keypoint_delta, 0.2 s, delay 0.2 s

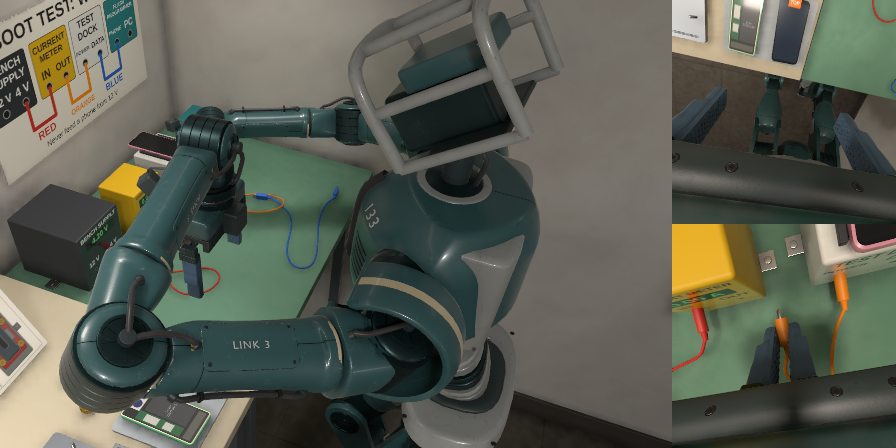R -277 896 1126, -36 92 14, 33 -1 94, 11. L -125 648 647, 0 100 0, 33 0 94, 110. Base. Camera 970, 5 65 75, 100 -8 0

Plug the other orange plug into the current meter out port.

R492505487504500511497501490 L500500500
